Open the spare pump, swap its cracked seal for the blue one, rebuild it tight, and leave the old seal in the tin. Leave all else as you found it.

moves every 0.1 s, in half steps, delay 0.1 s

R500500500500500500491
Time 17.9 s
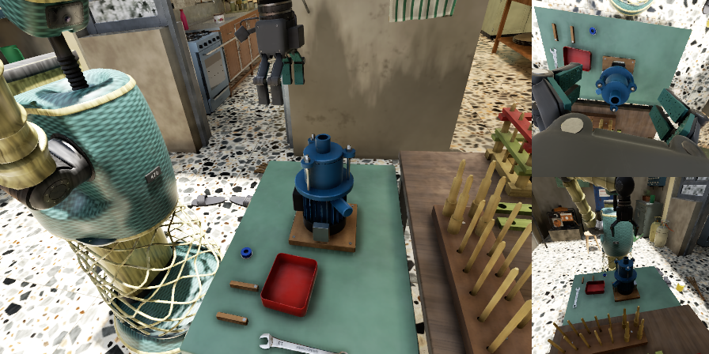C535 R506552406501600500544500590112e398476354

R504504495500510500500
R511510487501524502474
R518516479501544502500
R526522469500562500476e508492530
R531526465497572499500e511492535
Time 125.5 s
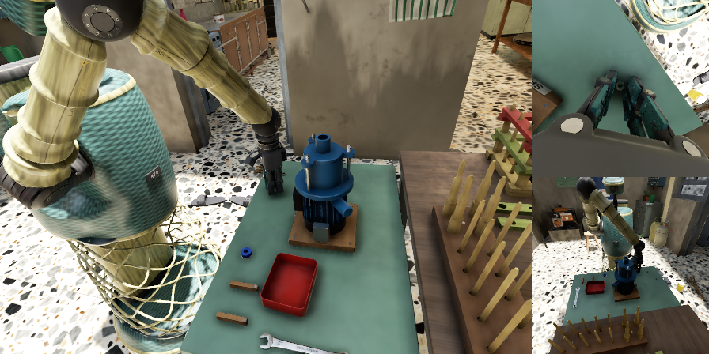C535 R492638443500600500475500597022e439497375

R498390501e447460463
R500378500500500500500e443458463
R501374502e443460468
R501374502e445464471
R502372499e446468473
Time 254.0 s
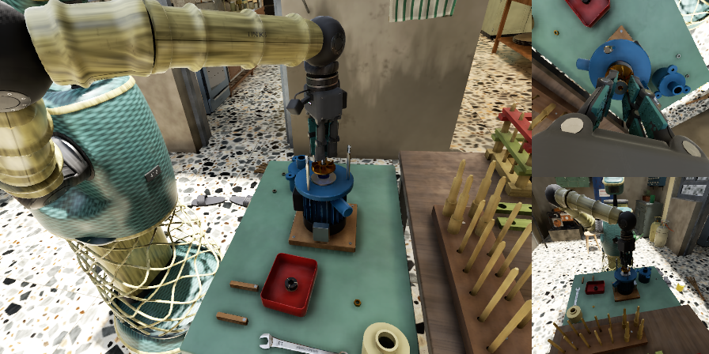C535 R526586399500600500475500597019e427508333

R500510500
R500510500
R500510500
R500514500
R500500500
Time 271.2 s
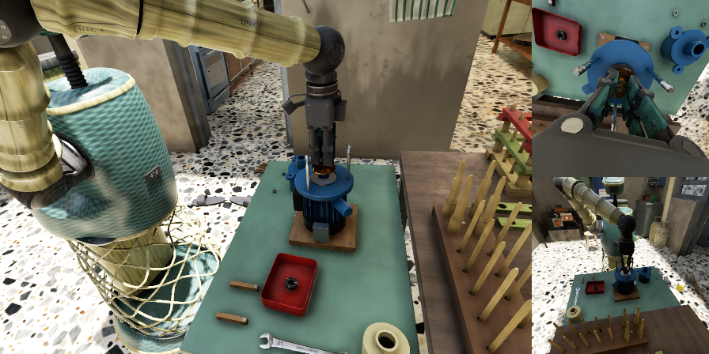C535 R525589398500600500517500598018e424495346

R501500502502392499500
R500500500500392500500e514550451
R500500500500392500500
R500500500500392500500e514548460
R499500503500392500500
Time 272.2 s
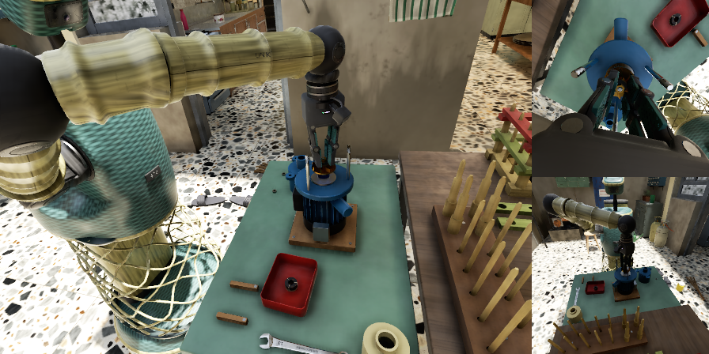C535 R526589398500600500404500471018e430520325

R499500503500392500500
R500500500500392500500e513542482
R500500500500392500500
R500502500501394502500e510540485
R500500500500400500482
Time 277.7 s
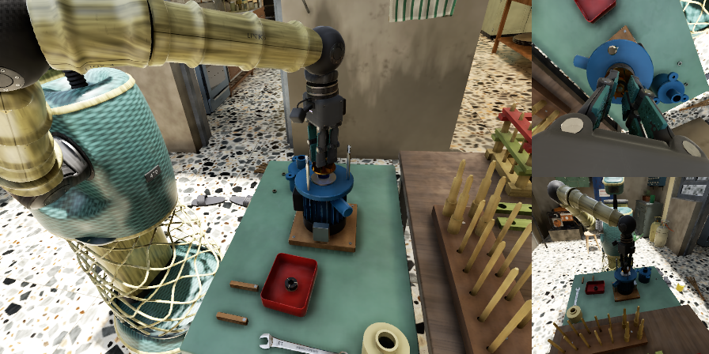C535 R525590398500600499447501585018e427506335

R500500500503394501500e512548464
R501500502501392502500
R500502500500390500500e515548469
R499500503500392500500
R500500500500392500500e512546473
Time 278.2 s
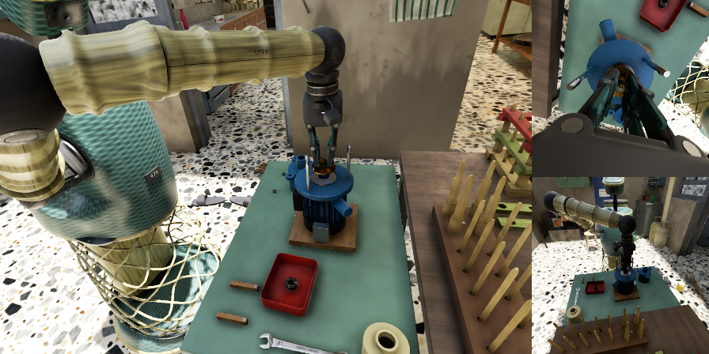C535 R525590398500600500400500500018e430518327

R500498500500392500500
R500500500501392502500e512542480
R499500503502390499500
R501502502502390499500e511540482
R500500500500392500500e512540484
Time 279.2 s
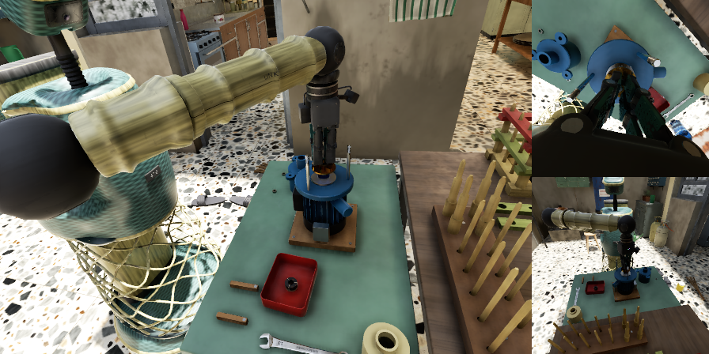C535 R525589398500600500504500400008e435535319

R501500502500562500500e495480507
R500500500500588500500e493476508
R500500500500602500500
R498500501498606501500e490464515
R498500501498606501500
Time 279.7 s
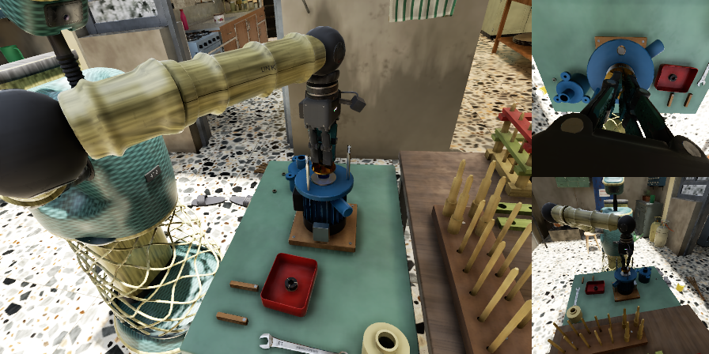C535 R525590398500600500431500428008e432527322

R498500501500606500500e490462519
R498500501500608500500
R499500503498608501500e490460524
R499500503498610501500
R499500503498608501500e489456529
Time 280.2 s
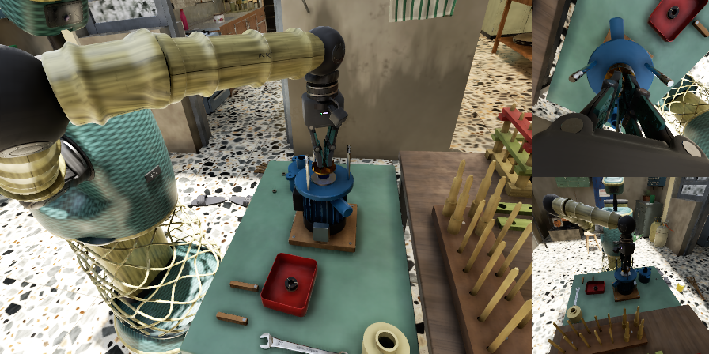C535 R525590398500600500402500521008e429516328

R498500501498610501500
R498500501500610500500e487454535
R498500501498610501500
R499500503498612501500e489454543
R499500503498610501500
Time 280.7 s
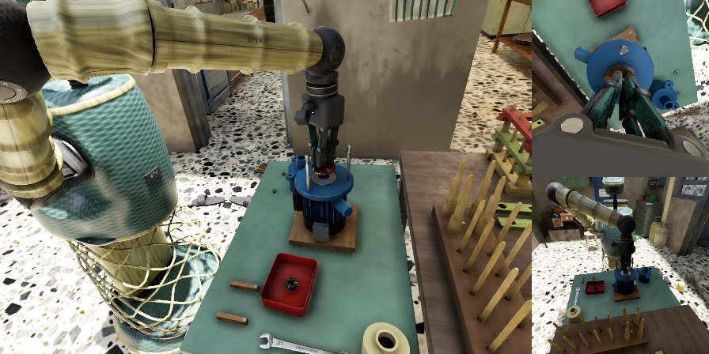C535 R525590398500600500469500595008e426503337

R499500503500610500500e489452550
R498500501498610501500
R498500501498610501500e489454559
R499500503498610501500
R498500501500612500500e489456570
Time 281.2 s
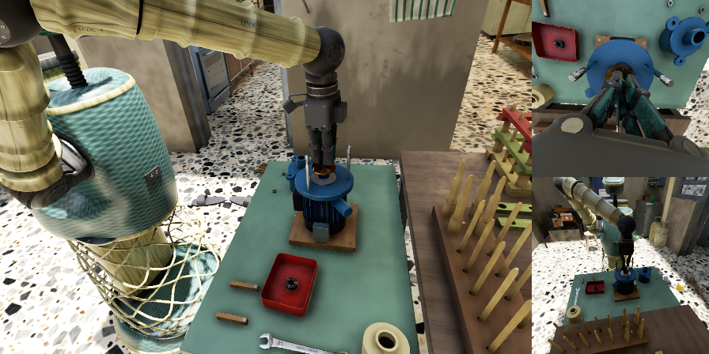C535 R525590398500600500566500575008e422490352

R499500503498610501500
R498500501498612501500e491462578
R499500503498612501500
R498500501498610501500e493468586
R498500501498596501500
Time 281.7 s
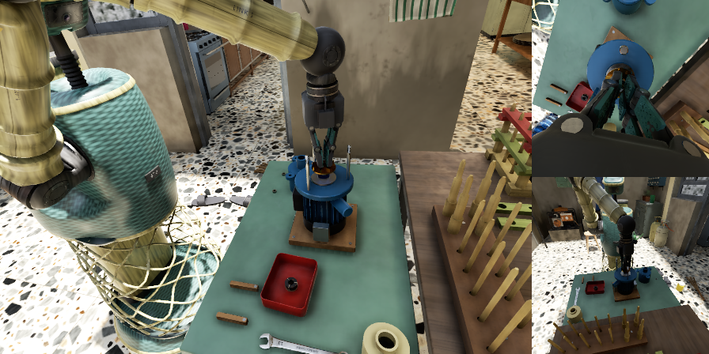C535 R525590398500600501598500480008e420481373

R500500500498556501500
hold
hold
R500500500500492500510
R500500500500484500500
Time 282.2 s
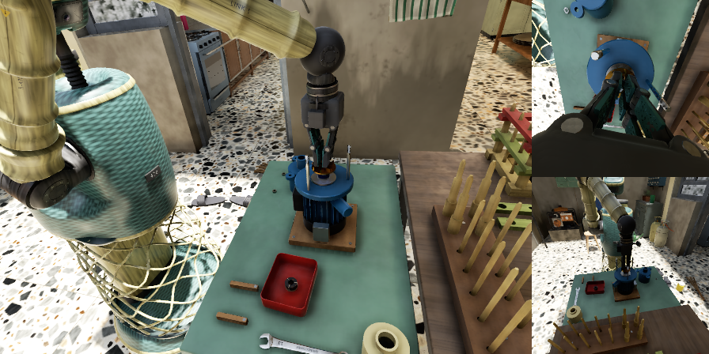C535 R525590398500600500591500459010e419479379

R498500501500466500500e502508471
R499500503500446500500
R501500502500422500500e506522437
R500498500500402500500
R499500498500394500500e510536419
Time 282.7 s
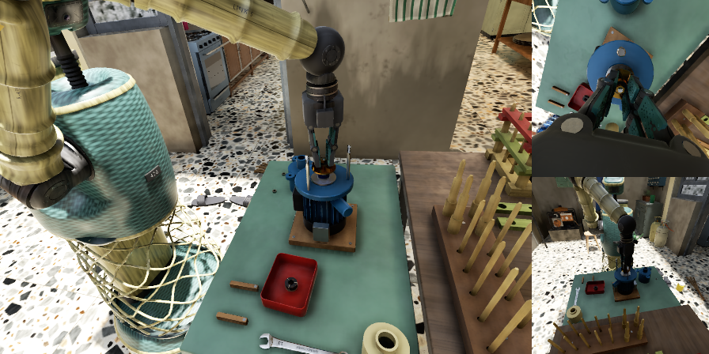C535 R525590399500600500599500517018e420483366

R500500500500394500500
R501500502500392500500e512544427
R501500502500390500500
R500500500501392502500e513546438
R500500500501392502500
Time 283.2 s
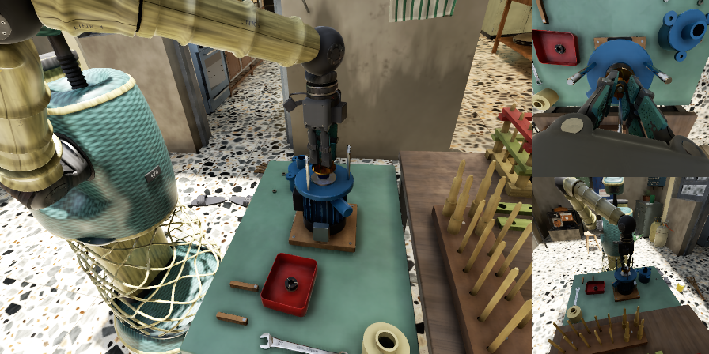C535 R525589399500600500537500593018e424495347

R500502500500394500500e513548445
R498500501500394500500
R500500500502392499500e513548454
R501500502502392499500
R500502500500392500500e515550462
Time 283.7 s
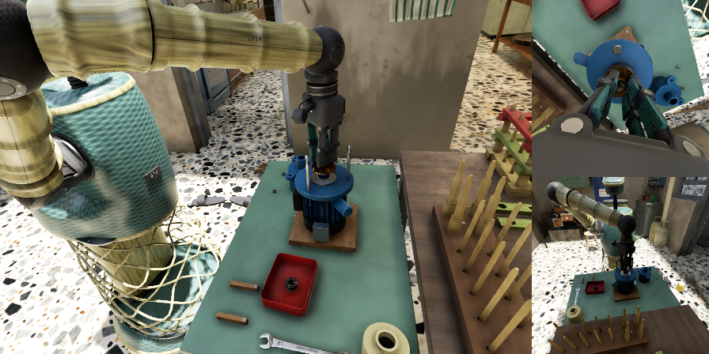C535 R525590398500600500441500580018e427507334

R500500500500392500500
R500500500500390500500e515548469
R499500503500392500500
R499500503500392500500e513544474
R500500500500392500500
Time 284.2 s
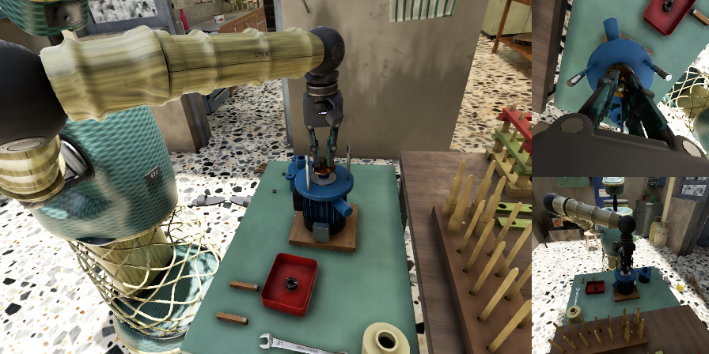C535 R525589399500600500400500492018e430520325

R500500500500392500500e513542479
R500500500500392500500
R500500500500392500500e512540484
R500500500500392500500
R500500500500394500500e511538487
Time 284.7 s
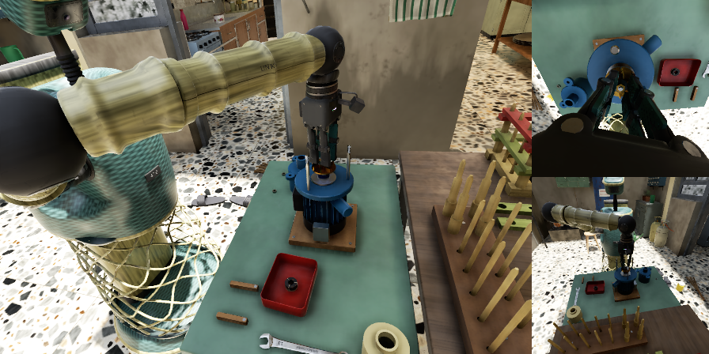C535 R525589398500600500455500411018e433530321

R499500503501400502482
R501500502500430500500e508524493
R501500502500468500500
R498500501500510500500
R498500501500544500500
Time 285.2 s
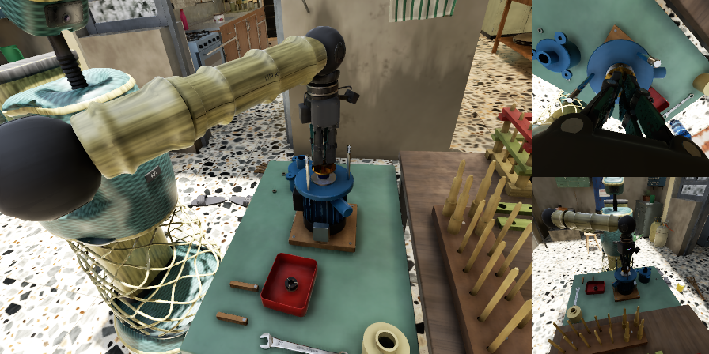C535 R525590398500600500501500400008e435535319

R498500501500574500500e495478507
R499500503500598500500
R499500503498608501500e492466514
R499500503498608501500
R499500503500608500500e489462518
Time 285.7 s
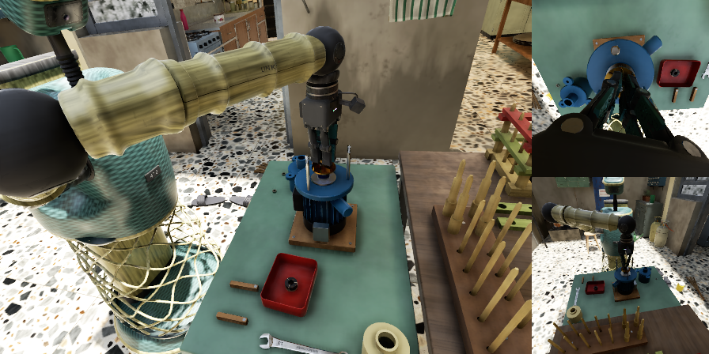C535 R525590398500600500424500435008e432526322

R498500501500606500500
R498500501500608500500e488460520
R499500503498608501500e491462521
R499500503498608501500
R499500503498606501500e489456529
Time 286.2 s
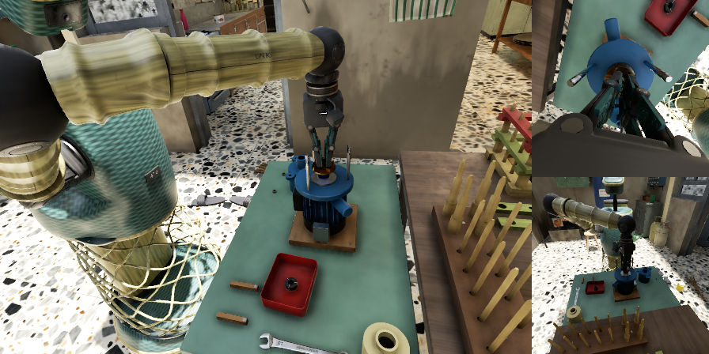C535 R525590398500600500405500530008e429515328

R499500503500606500500
R498500501500608500500e487454535
R499500503498608501500
R499500503498608501500e488454541
R499500503500608500500
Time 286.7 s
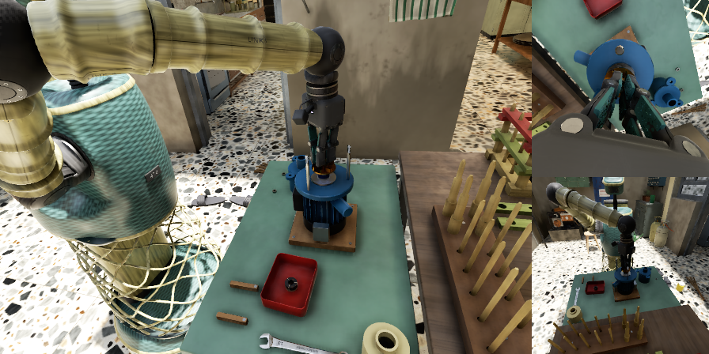C535 R525590398500600500475500597008e426503337

R499500503500606500500e488456548
R499500503498608501500
R499500503498608501500e488454557
R499500503498608501500
R498500501500606500500
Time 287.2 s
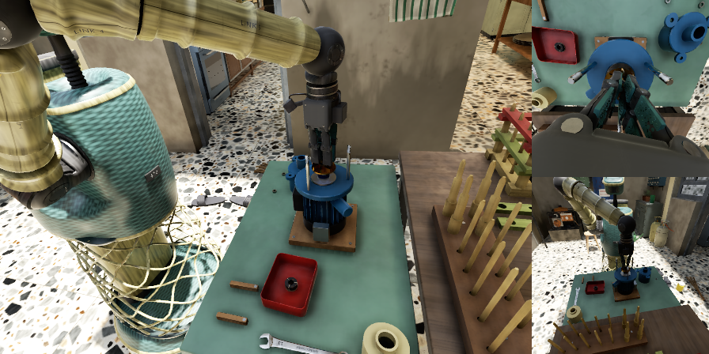C535 R525590398500600500569500572008e422491352

R499500503500608500500e491460569
R499500503498608501500
R499500503498606501500e493466577
R499500503498606501500
R498500501498606501500
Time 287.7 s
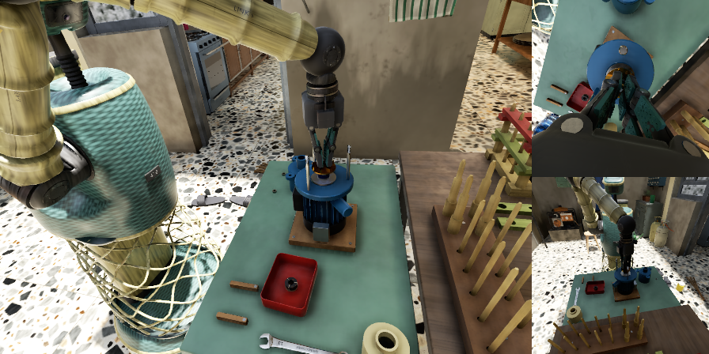C535 R525590398500600500598500479008e420481372

R499500503498602501500e496478583
R499500503498566501500
R500500500498524501500
R500500500500504500500
R500500500500500500500
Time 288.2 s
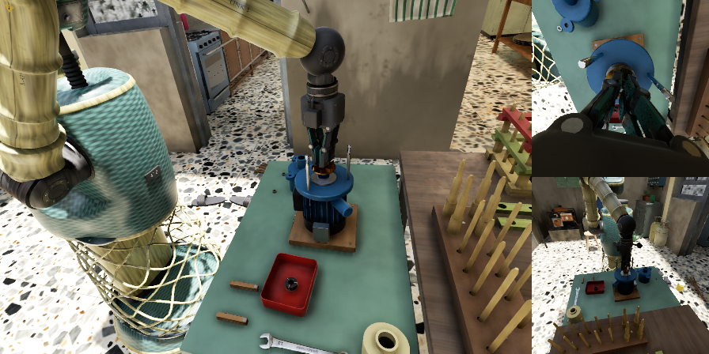C535 R525590398500600500576500435008e419478383

R498500501500498500510
R499500503500494500500
R499500503500486500500
R500498500500468500500
R501500497500448500500
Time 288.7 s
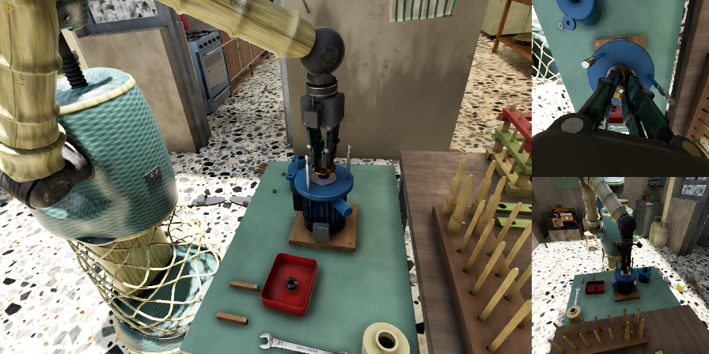C535 R525590399500600500584500445018e419478381

R500500500500424500500e505518435
R500500500500402500500
R500500500500392500500e508532415
R500500500500390500500
R500500500501390502500e510542423
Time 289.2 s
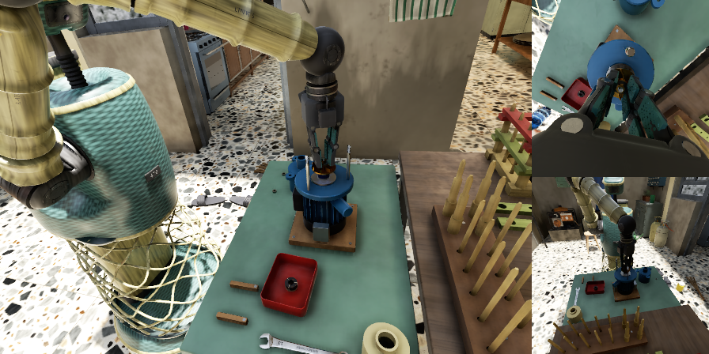C535 R525590399500600500595500530018e421485361

R500500500501390502500
R500500500502390499500e511546430
R499500503502390499500
R500500500500390500500e514548439
R500500500500390500500
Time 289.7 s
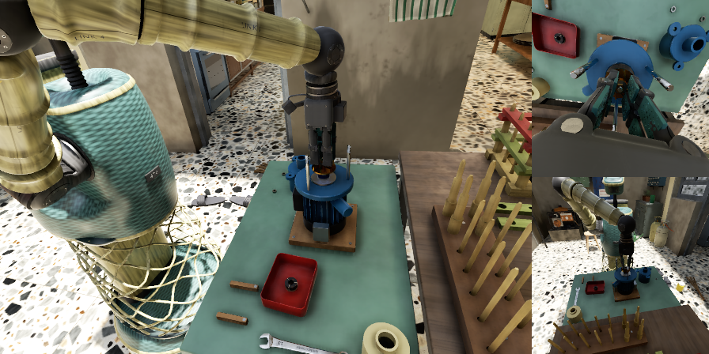C535 R525590398500600500522500598018e424498343

R501502502501390502500e516550450
R499500503500390500500
R500500500500390500500e513550458
R500500500500388500500
R500502500500390500500e514550464
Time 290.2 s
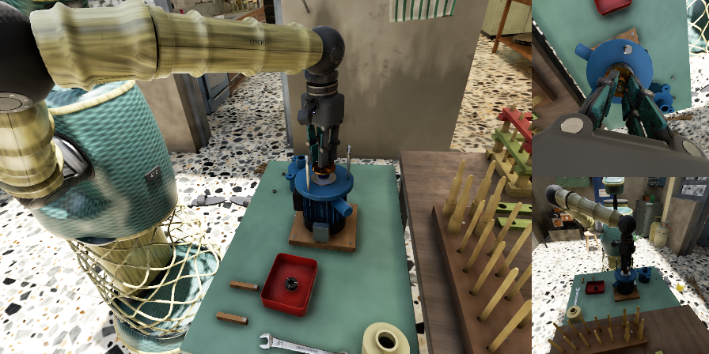C535 R525590398500600500427500568018e428511331

R501500502500388500500
R500500500500388500500e514546472
R500500500500390500500
R500500500501394502500e512544477
R499500503501394502500
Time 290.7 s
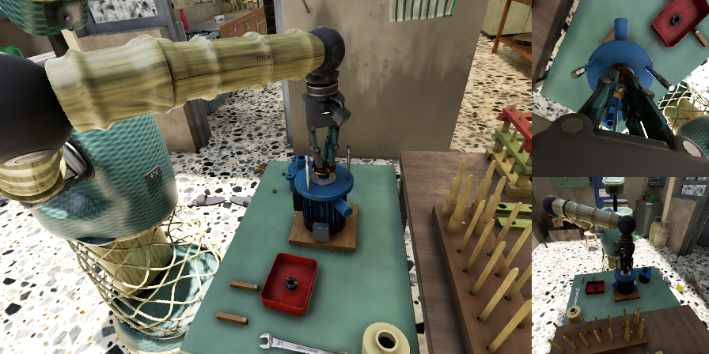C535 R525589398500600500404500472018e431523324

R501500502500394500500e511540482
R498500501500394500500
R498500501500396500500e509538483
R500500500502394499500
R500500500501394502500e509536488
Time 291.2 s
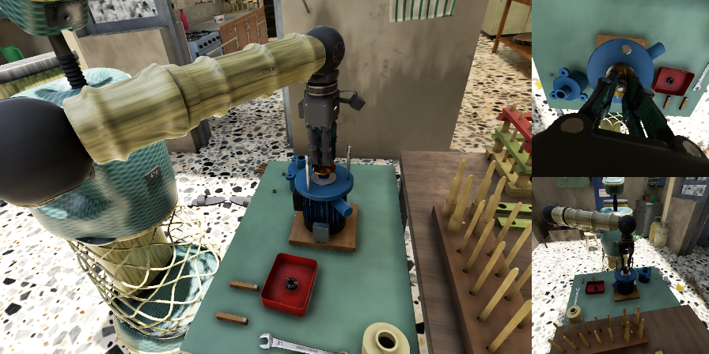C535 R525590398500600500472500404018e434533320

R501500502500396500500
R501500502500414500482e509528492
R500500500500450500500
R500500500500480500500
hold
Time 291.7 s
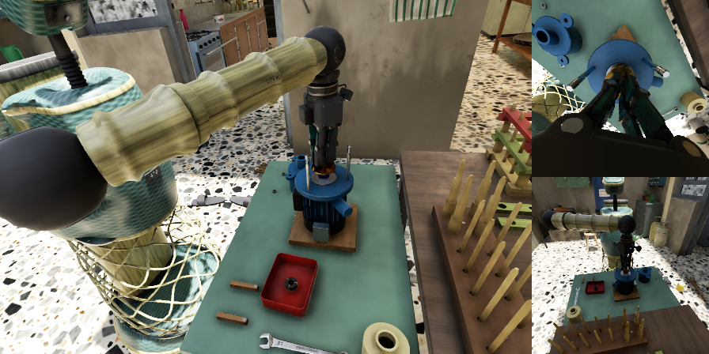C535 R525589398500600500533500406006e436538318

hold
hold
R498500501500500500500
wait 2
R501500502500524500500
R501500502500552500500e496486505
R501500502500576500500
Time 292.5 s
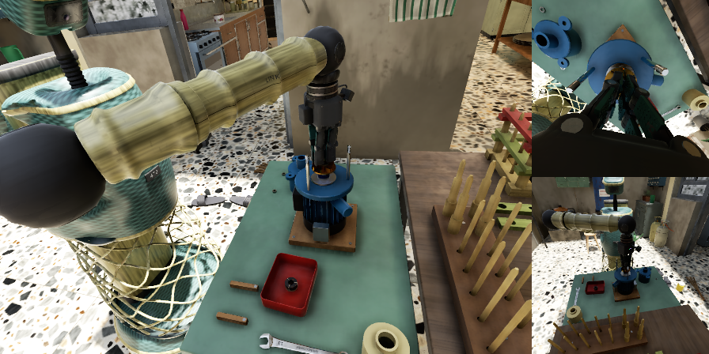C535 R525589398500600500516500401006e435537318

R501500502500594500500e493474508
R501500502500602500500
R501500502500600500500e491468512
R501500502498600501500
R501500502498600501500e492466514
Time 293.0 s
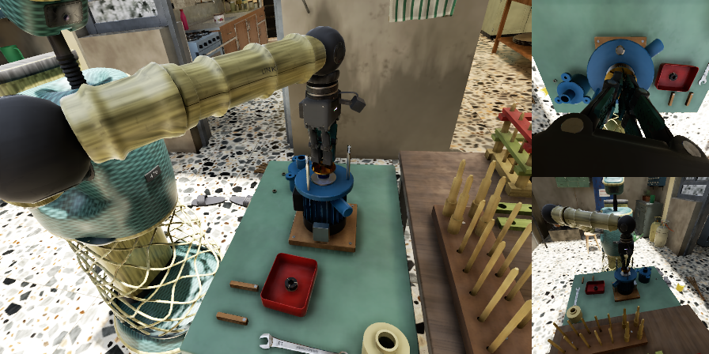C535 R525590398500600500431500428006e433528322

R501500502498602501500
R501500502500602500500e489464518
R499500503500600500500
R499500503498600501500e489462522
R499500503498602501500
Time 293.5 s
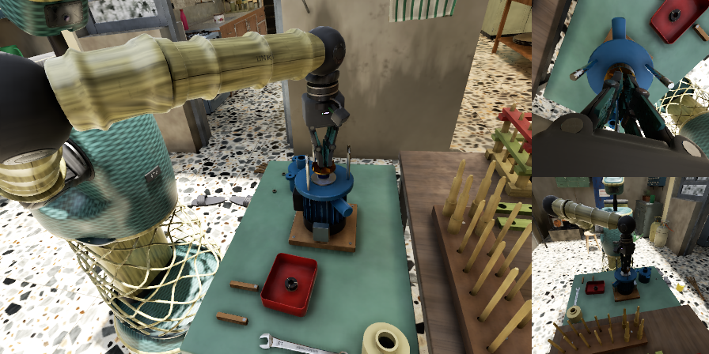C535 R525590398500600500401500514006e430518326

R499500503498602501500e489460525
R499500503498602501500
R501500502498602501500e490458531
R499500503498602501500
R499500503500602500500e488458536
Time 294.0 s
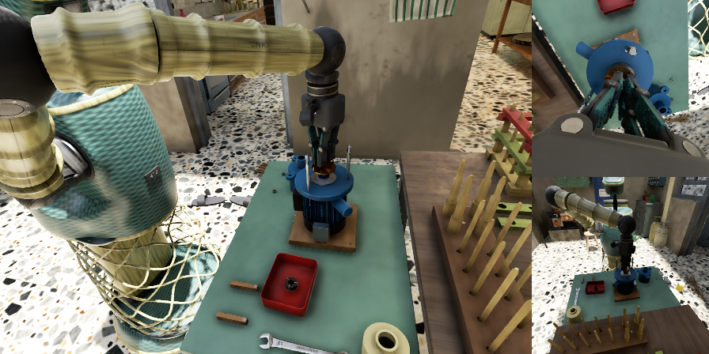C535 R525590398500600500455500589006e427507334

R499502503498602501500
R501502502498598501500e489460543
R501500502500576500500
R501500502500550500500
R501500502500540500500
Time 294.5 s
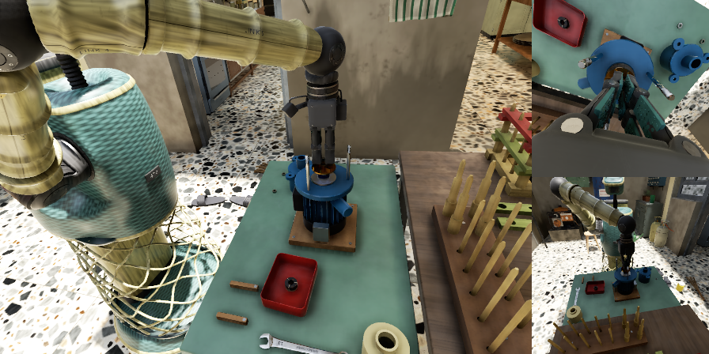C535 R526590398500600500527500596006e424498343

R501500502500538500500e497486515
R501500502500528500500
R501500502500520500500
R501500502500516500500
R501500502500516500500
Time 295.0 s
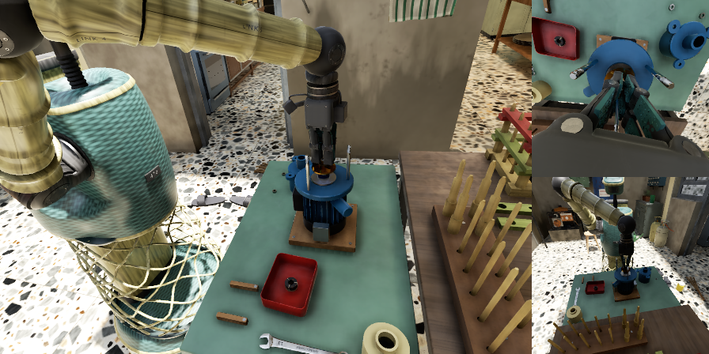C535 R526590398500600500547500588006e424495346

R501500502500516500500
R501500502500516500500
R501500502500514500500
R501500502500516500500
R501500502500516500500
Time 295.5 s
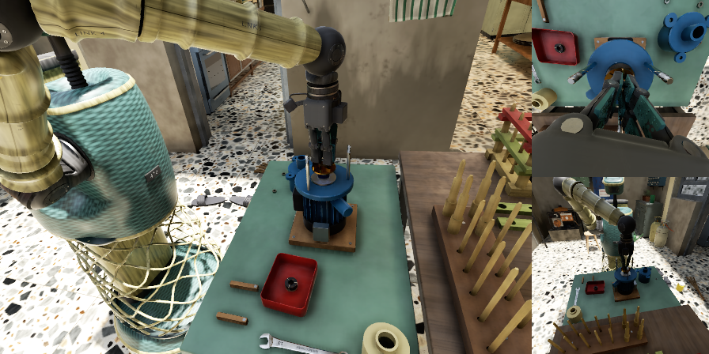C535 R526590398500600500556500583006e423494348

R501500502500516500500
R501500502500516500500e498496505
R501500502500516500500
R501500502500516500500
R501500502500516500500
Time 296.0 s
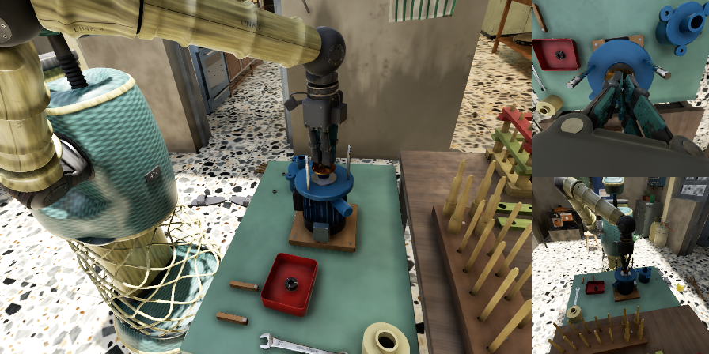C535 R526590398500600500564500577006e423493350

R501500502500516500500
R501500502500516500500
R501500502500518500500
R501500502500518500500
R501500502500518500500e499496507
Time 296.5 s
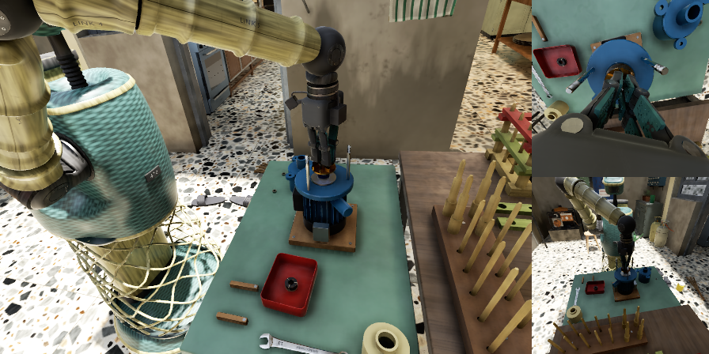C535 R526590398500600500572500569006e423491352

R501500502500516500500
R501500502500516500500
R501500502500518500500
R501500502500518500500
R500500500500518500500
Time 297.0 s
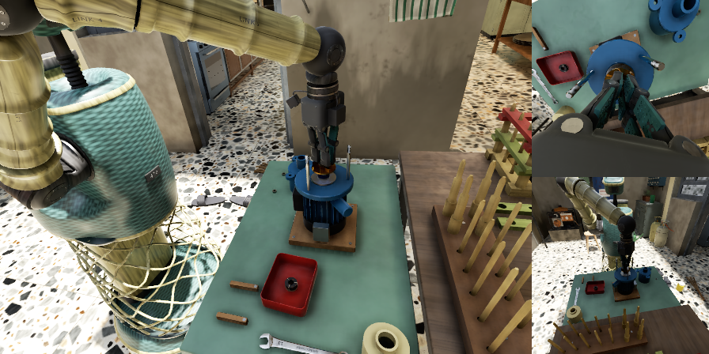C535 R526590398500600500579500561006e422490353

R501500502500518500500
R501500502500518500500
R501500502500518500500
R501500502500518500500e499494507
R501500502500518500500
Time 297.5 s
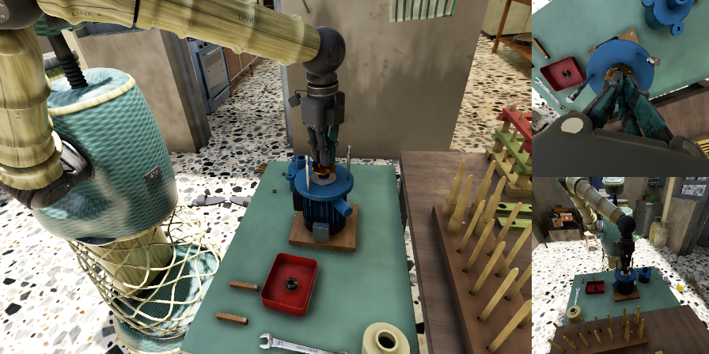C535 R526590398500600500585500552006e422489355

R501500502500518500500
R501500502500518500500
R501500502500518500500
R500500500500518500500
R501500502500518500500
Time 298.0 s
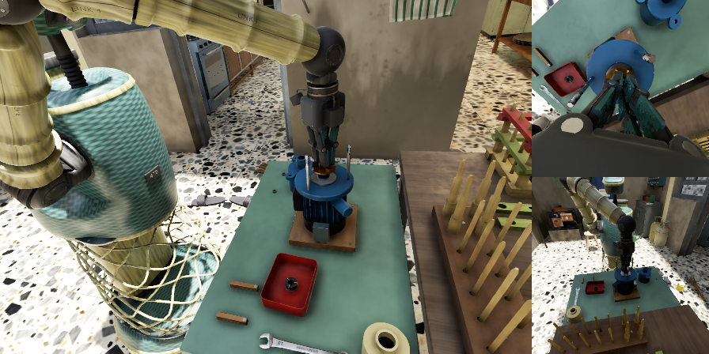C535 R526590398500600500590500543006e422487357

R501500502500520500500
R501500502500520500500e499496510
R501500502500520500500
R500500500500520500500
R500500500500518500500
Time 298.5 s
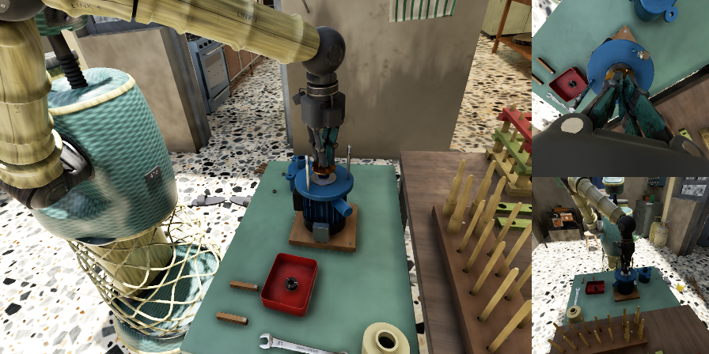C535 R526590398500600500594500533006e421486359

R501500502500496500500
hold
R501500502500500500500
hold
hold
R501500502500496500500
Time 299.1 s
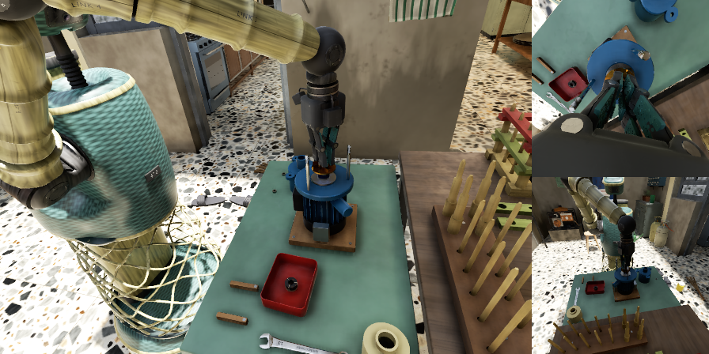C535 R526590398500600500593500535006e421487359

R501500502500488500514
hold
hold
hold
hold
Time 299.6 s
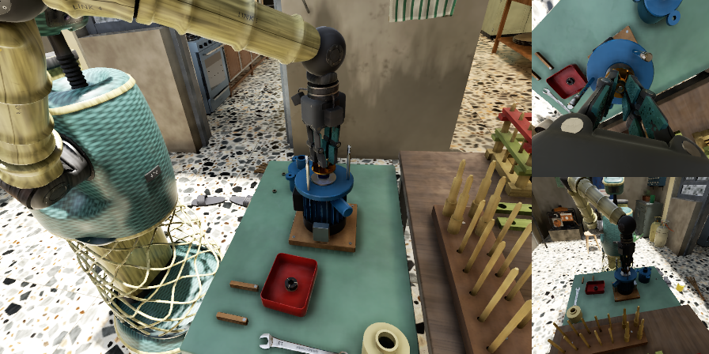C535 R526590399500600500591500541019e422487358

hold
R500474500
R500446500e482488496
R497426499e476486495
R499426494500498500503
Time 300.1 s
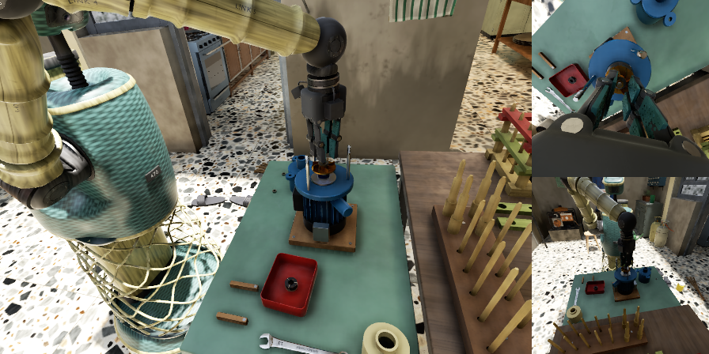C535 R525582399500600500592500540020e419485358

R503442477500492500500
R506462458500484500506
R510482423500476500500
R512496395500468500506e494532428
R514500382500462500500e494540419
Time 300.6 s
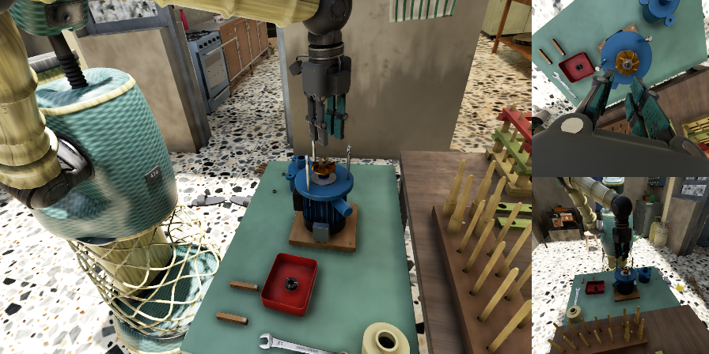C535 R527571386500600500585500553032e415487348

R515502375500460500506e493542422
R514500378500460500500e493542430
R514500378500460500506e494544437
R515502375498460501500e497544442
R515502375497460499506e499544445
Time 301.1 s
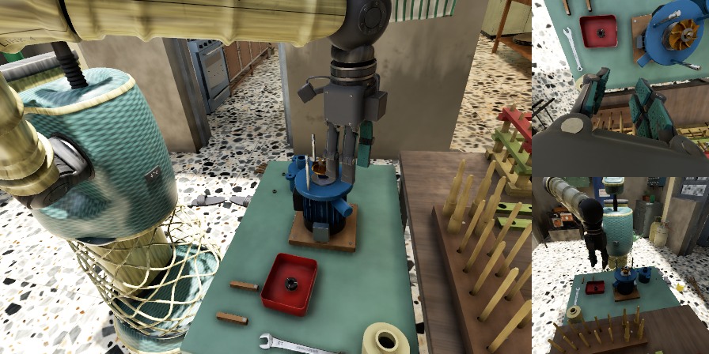C535 R531571352500600501559499581048e413499329

R514512378499458498500e501548449
R513524380500454500505e505554451
R514548389498452501500e509560451
R513572408497450499500
R509598433499450498500
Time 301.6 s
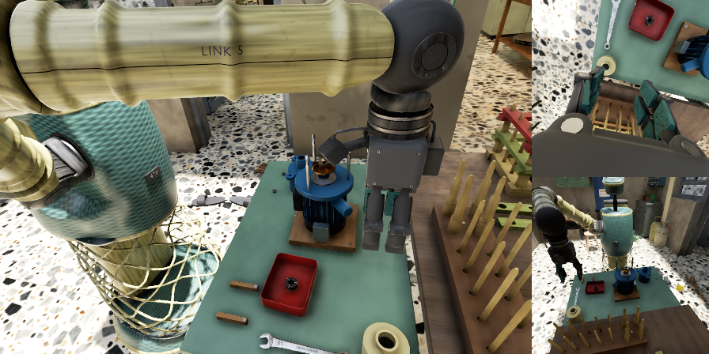C535 R535578320500600501521500598060e415515315

R506614458499454498500
R503620480499460498500e510556469
R500614496499466498500e509552472
R498590501500474500500e509542479
R499562503500482500500e507530487
